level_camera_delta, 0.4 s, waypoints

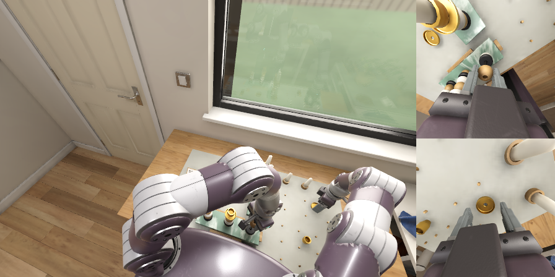R 553 850 329, -1 100 0, 72 1 70, 65. L 192 756 217, 0 100 0, 35 0 -94, 34. Base. Camera 901, 0 74 68, 100 0 0

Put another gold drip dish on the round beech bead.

R500527501500500500460 L496519497500500500467 B501500500
